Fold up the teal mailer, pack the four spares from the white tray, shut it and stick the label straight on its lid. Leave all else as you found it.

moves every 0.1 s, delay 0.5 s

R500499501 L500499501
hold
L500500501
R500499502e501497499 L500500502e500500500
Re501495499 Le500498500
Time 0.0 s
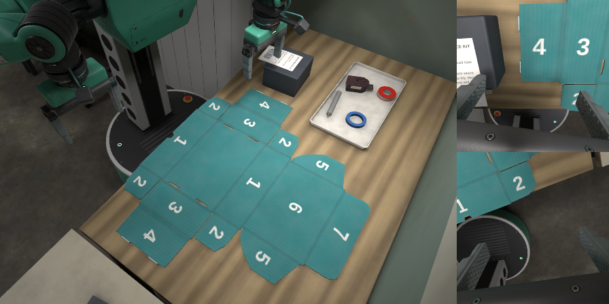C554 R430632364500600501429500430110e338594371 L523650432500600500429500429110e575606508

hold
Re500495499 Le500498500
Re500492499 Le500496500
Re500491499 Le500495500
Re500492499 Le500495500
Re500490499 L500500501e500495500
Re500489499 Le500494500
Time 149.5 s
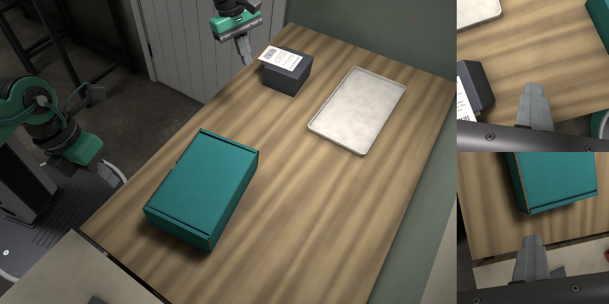C554 R445638332534594492582466454000e379563258 L512637422531592477412519457000e447559510

L504499527499511484500
L504498526499511484510
L504498526498511485500
L504498526498511485510
L503499526499511484500
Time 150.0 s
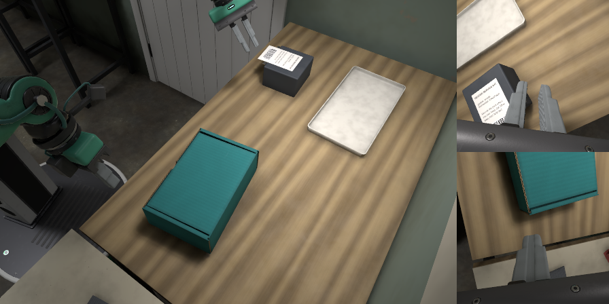C554 R445638332534594492582466454000e379563258 L515637437550580467414544475015e436557524

L503498525499511484510
L502499526499511485500
L502499526499511485509
L503500526499511485500
L503500526499511484510
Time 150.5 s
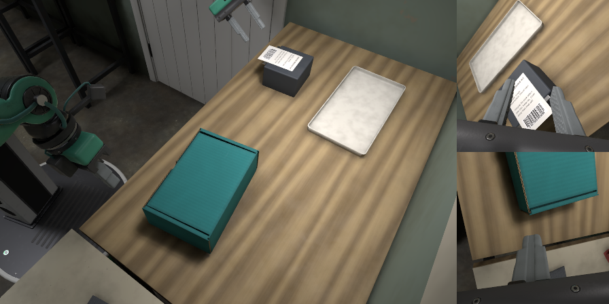C554 R445638332534594492582466454000e379563258 L518637452562563453426567491045e425556534

L502501525498511484500
L502502525498511484509
L504504524499511484500e507516491
L505509520499511485500
L509522509499508489500
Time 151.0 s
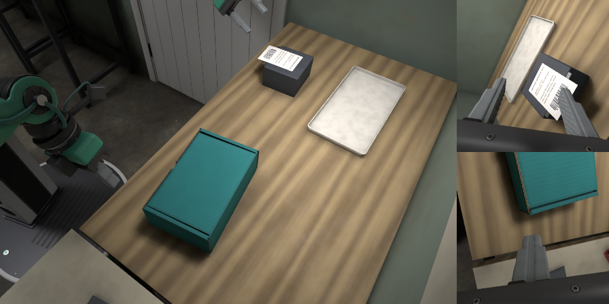C554 R445638332534594492582466454000e379563258 L520637466565544438447585504064e416563539

L510534498499505493500
L507524495
L502507497
L498498499501500500500
hold
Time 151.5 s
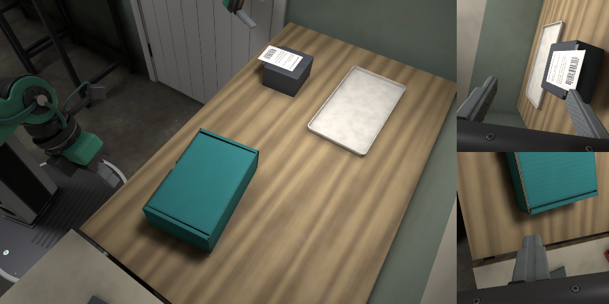C554 R445638332534594492582466454000e379563258 L523640479560523424476597511083e416571536

hold
hold
hold
hold
L499498498
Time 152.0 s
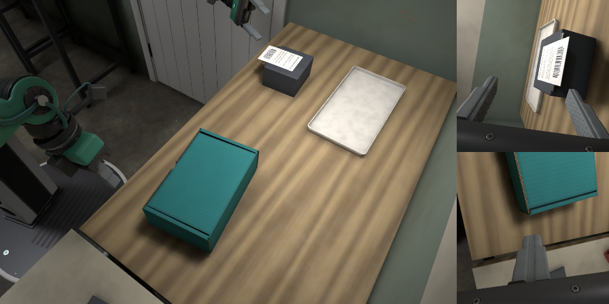C554 R445638332534594492582466454000e379563258 L526650479558519421483598511083e420581528

hold
hold
hold
L494510492500499500477
L491522485500499500460
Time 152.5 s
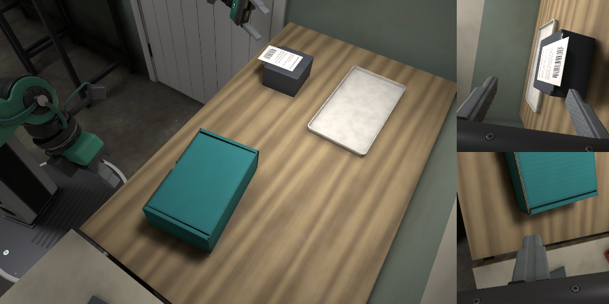C554 R445638332534594492582466454000e379563258 L526650479558520421483598512083e420581528

L494525479500499500461
L500521477500499500477
L506514478
L510507480500499499500
L510503483
L509502486
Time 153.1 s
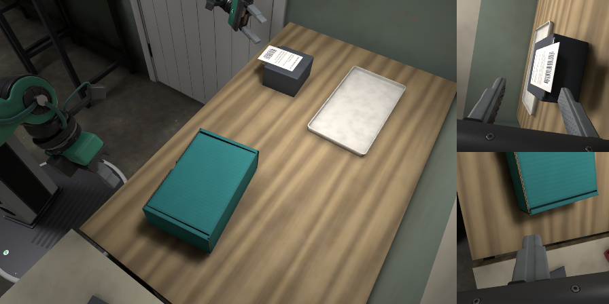C554 R445638332534594492582466454000e379563258 L524655475558520421482598511054e420584526

L505500492
hold
hold
L499498499500500500470
hold
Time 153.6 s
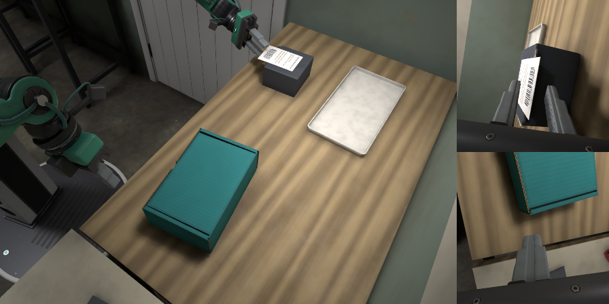C554 R445638332534594492582466454000e379563258 L528662465559519422483598511031e424592517

hold
L498499500
L497503501
L493495503
L488485506
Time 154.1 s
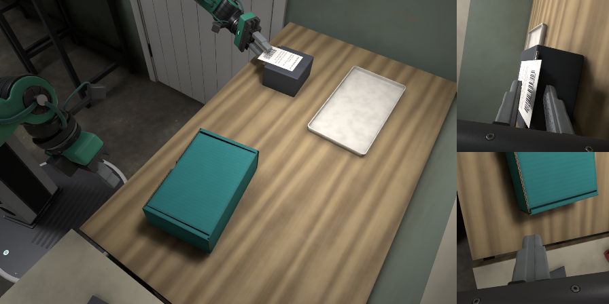C554 R445638332534594492582466454000e379563258 L530663463559519422483598511016e425593515

L486476508
L487473506
L490473505e495479518
L492476504
L495485502
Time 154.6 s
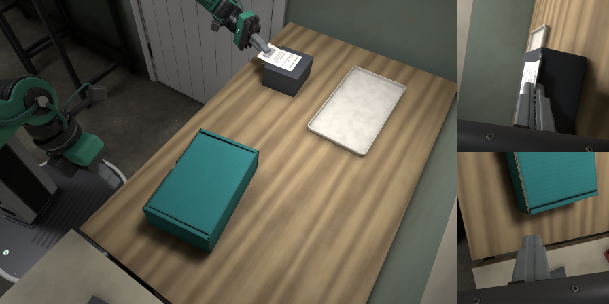C554 R445638332534594492582466454000e379563258 L529661463560519422483598511000e424592517

L497494500
hold
hold
hold
hold
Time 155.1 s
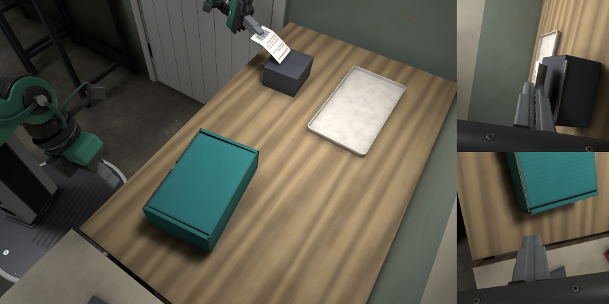C554 R445638332534594492582466454000e379563258 L523648466560519422483598511000e419581529

L498498500
hold
hold
hold
L492487485500499500500
